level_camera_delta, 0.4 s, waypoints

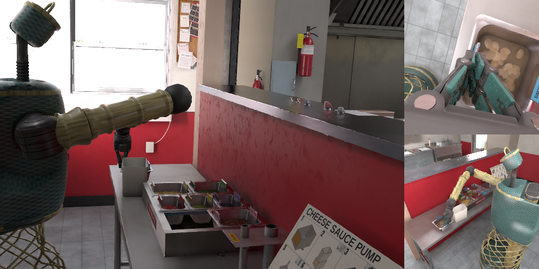R -374 540 2186, -9 93 35, 97 0 25, 4. Camera 630, 1 17 99, 100 -4 0

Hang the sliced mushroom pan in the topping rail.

R508355483500500500496
